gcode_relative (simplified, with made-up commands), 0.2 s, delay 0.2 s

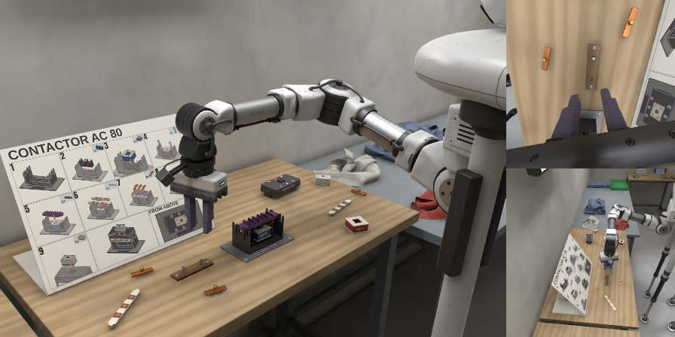R 532 441 966, 0 0 -100, 84 54 0, 30. Base. Camera -334 789 1465, 82 -44 -37, -47 -88 2

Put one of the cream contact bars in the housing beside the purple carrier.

G91 G1 X-11.0 Y49.5 Z-9.9 A0.0 B-0.1 C5.1 S29.7
